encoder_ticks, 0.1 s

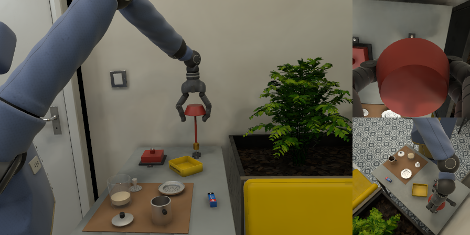R joints 143 -8 -141 84 -32 56 -144, 802 157 1009, 1 2 -100, 88 -47 0, 74, tips 0 -53 176, 15 43 177, -15 44 177. Torso joints 459. Base. Camera 297 -928 1279, 35 91 -22, 93 -37 -6
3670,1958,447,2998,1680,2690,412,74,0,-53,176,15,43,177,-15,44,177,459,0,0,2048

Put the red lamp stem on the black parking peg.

3671,1961,447,3004,1681,2686,413,59,0,-37,175,15,31,176,-15,31,176,459,0,0,2048
